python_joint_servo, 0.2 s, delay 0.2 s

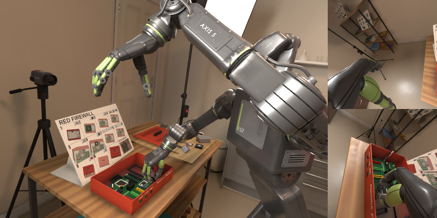R joints 24 39 -45 125 22 -82 43, 416 -137 57, -1 -1 -100, 97 23 -1, 12, tips 15 34 125, 24 59 126, 6 62 125, -10 40 66, -21 39 60. L joints 111 23 -70 72 72 -98 45, 578 122 478, 0 0 -100, -100 0 0, 96, tips 15 12 123, 21 -106 124, 4 -106 125, -13 -107 122, -28 -104 102. Torso joints 443. Base. Camera 610 605 568, -26 -93 -25, -97 24 11
right.servo_j([0.424, 0.682, -0.783, 2.187, 0.379, -1.430, 0.745])
right.gripper.move(0.012)
right.move_thumb(0.015, 0.034, 0.125)
right.move_index(0.024, 0.059, 0.126)
right.move_middle(0.006, 0.062, 0.125)
right.move_ring(-0.010, 0.040, 0.066)
right.move_little(-0.021, 0.039, 0.060)
left.servo_j([1.944, 0.409, -1.229, 1.259, 1.259, -1.706, 0.785])
left.gripper.move(0.096)
left.move_thumb(0.015, 0.012, 0.123)
left.move_index(0.021, -0.106, 0.124)
left.move_middle(0.004, -0.106, 0.125)
left.move_ring(-0.013, -0.107, 0.122)
left.move_little(-0.028, -0.104, 0.102)
torso.move(0.443)
base.move(0.000, 0.000, 0.000)

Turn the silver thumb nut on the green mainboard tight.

right.servo_j([0.632, 0.868, -0.889, 1.972, 1.160, -1.047, -0.235])
right.gripper.move(0.000)
right.move_thumb(0.015, 0.042, 0.125)
right.move_index(0.024, 0.051, 0.126)
right.move_middle(0.006, 0.053, 0.126)
